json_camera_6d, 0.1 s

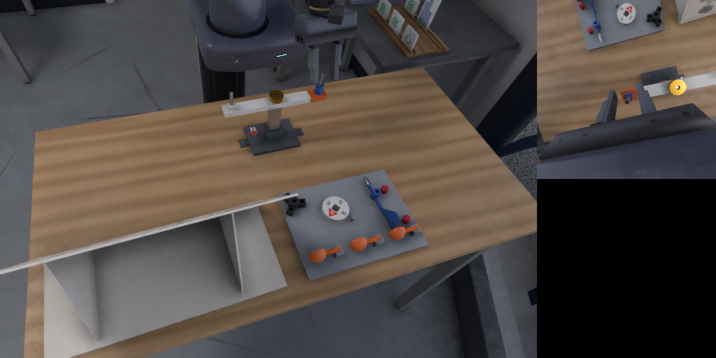R 117 -218 746, 6 80 60, -93 26 -26, 36. Base. Camera 665, 7 -57 -82
{"arm": {"position": [0.117, -0.218, 0.746], "rotation": [0.363, 0.544, -0.757, -0.930, 0.265, -0.255], "gripper": 0.036}, "base": [0.000, 0.000, 0.000]}

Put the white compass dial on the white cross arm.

{"arm": {"position": [0.124, -0.183, 0.715], "rotation": [0.380, 0.544, -0.748, -0.923, 0.275, -0.269], "gripper": 0.050}, "base": [0.000, 0.000, 0.000]}
